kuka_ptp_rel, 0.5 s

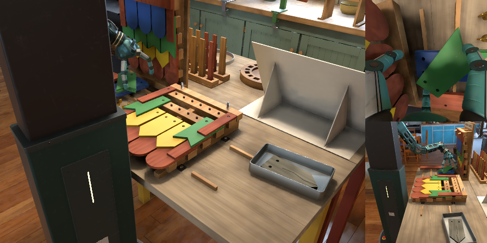R joints 46 27 68 -53 -80 -104, 324 -436 67, -14 -22 -97, 48 84 -26, 139, tips 0 -62 153, 76 44 151, -71 41 153. Torso joints 758. Base. Camera -787 204 633, 66 -53 -53, -62 -79 1

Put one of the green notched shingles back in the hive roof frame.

PTP_REL {A1 0.01, A2 -0.02, A3 5.88, A4 0.71, A5 -3.51, A6 -4.75}
GRIP(123.8)
